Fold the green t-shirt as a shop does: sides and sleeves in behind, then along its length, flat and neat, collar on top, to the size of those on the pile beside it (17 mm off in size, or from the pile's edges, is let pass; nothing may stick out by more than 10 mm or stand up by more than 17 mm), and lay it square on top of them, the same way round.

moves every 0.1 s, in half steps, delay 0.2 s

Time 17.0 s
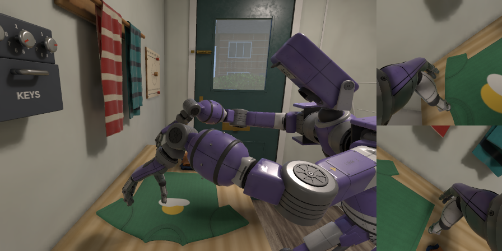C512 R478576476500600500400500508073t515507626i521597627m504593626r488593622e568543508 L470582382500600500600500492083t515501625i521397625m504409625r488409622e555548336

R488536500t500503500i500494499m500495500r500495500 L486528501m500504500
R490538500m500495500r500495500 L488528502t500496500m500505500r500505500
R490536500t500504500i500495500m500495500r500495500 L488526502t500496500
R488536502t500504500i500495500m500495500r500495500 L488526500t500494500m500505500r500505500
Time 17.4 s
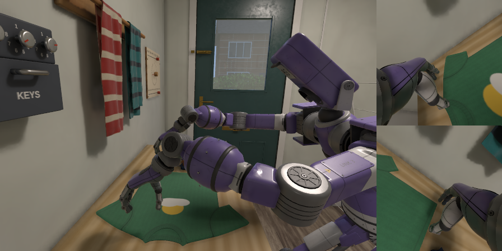C512 R476584476500600500400500508066t515507625i521587625m504587625r488586622e568546506 L468588382500600500600500492074t515495625i521397625m504415625r488415622e554550338

R488534502i500495500m500495500r500495500 L488524500t500496500m500504500
R490532500t500504500i500495500m500495500r500495500 L488524502t500496500m500505500r500505500
R491530498t500504500i500495500m500495500r500496500 L490522502t500497500
R492526500t500504500i500496500 L492520500t500497500
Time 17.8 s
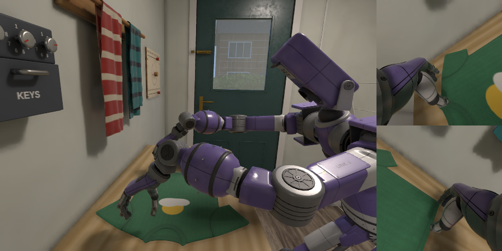C512 R473591476500600500400500508055t515511625i521581625m504581625r488580622e567550504 L465594383500600500600500492065t515489625i521397625m504421625r488420622e553552341

R492524502t500504500 L492518500t500497500
R492522502t500506500i500496500m500498500 L492514502t499497500
R494518501t501513498i500492499m500496499 L494512501t499497500
R496514499t500501500i500499500m500499500 L496510501t500495500i500503501m500502500r500493500
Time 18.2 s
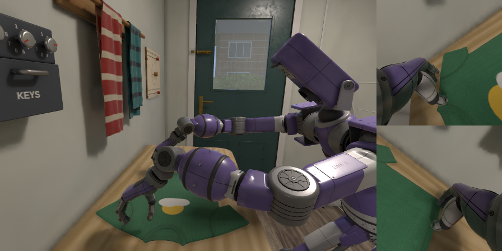C512 R472597476500600500400500508046t515516625i521577625m504577625r488577622e566552502 L463597383500600500600500492061t515486625i521397625m504423625r488423622e553554343

R498508500t500497500i500503500m500501500 L496506501t501486498i500508502m500505499
R498504500 L498504500t500499500i500503500m499500500r500502500
Li500506499m500498500r500505500
L500500500i500507499
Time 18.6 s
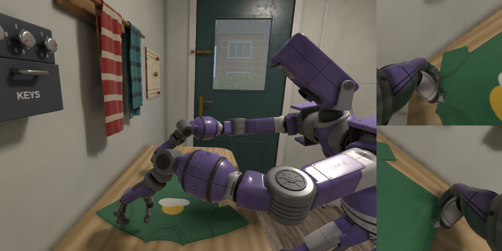C512 R471599476500600500400500508041t515519624i521575625m504575625r488577622e566554501 L462599383500600500600500492047t516476624i521403627m504426625r488417622e552555344

R500500500t500499500 Lt500503500i500509499r500502500
Li500511500
Li500511500
Lt500496500i500501500m500501500
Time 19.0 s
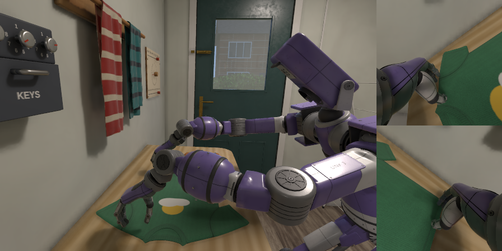C512 R471599476500600500400500508044t515518624i521576625m504576625r488577622e566554500 L462599383500600500600500492049t515482624i521412625m504424625r488423622e552555344

Lt501491499i500501500m500503500
R500502500 L500502500t501494499m500501500r500499500
Lt500503500i500503500m500498500r500498500
R500506500 L500506500t499510501i500503500m500495500r500497500
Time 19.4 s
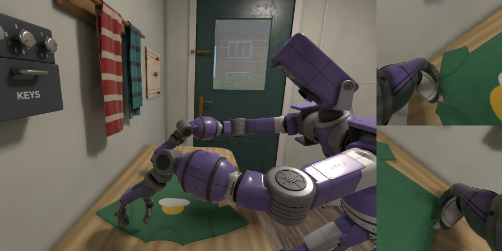C512 R471599476500600500400500508044t515517624i521576625m504576625r488577622e566554500 L462599383500600500600500492040t515477624i521417626m504425625r488423622e552555344

R500508500 L498508500
R500510500 L498510500t500505500
R498510500 L500510502t500499500i500503500m500502500r500503500
R498512502 L500512502t501495500i500502500m500501500
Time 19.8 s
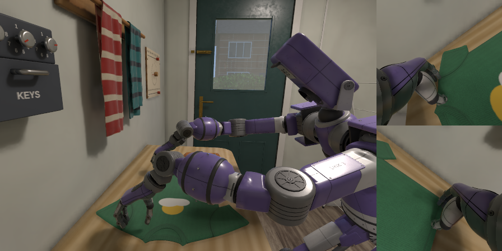C512 R471601476500600500400500508044t515517624i521576625m504576625r488577622e566554500 L462601383500600500600500492049t515485625i521421626m504421625r488420622e552555345

R500512502 L500512500t501488499i500505500m500502500
R500510500 L500510500t500498500i500502500
R500508500 L500508500t500503500
R500506500 L500506500i500499500m500501500
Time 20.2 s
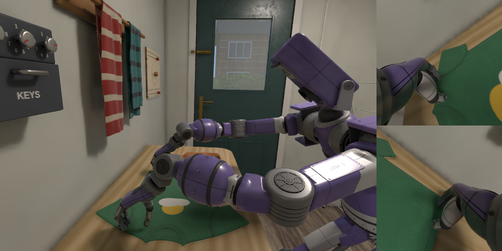C512 R471603477500600500400500508044t515517624i521576625m504576625r488577622e566555500 L462603383500600500600500492039t516478624i521424626m504422625r488423622e553556345

R500504500 L500504500t500503500
L500502500
hold
hold
